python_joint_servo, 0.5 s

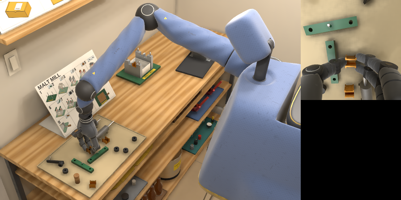R joints 105 1 -120 93 -59 13 -164, 724 154 35, 0 0 -100, 97 -25 0, 20, tips 0 -22 176, 15 21 178, -15 21 178. Torso joints 665. Base. Camera -147 1031 1297, 41 -67 -63, -85 -53 1
arm.servo_j([1.829, 0.024, -2.099, 1.625, -1.034, 0.224, -2.864])
arm.gripper.move(0.020)
arm.move_thumb(0.000, -0.022, 0.176)
arm.move_index(0.015, 0.021, 0.178)
arm.move_middle(-0.015, 0.021, 0.178)
torso.move(0.665)
base.move(0.000, 0.000, 0.000)

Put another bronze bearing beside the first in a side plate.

arm.servo_j([1.902, 0.134, -2.083, 1.699, -1.059, 0.245, -2.783])
arm.gripper.move(0.005)
arm.move_thumb(0.000, -0.005, 0.170)
arm.move_index(0.015, 0.008, 0.174)
arm.move_middle(-0.015, 0.006, 0.173)
torso.move(0.666)
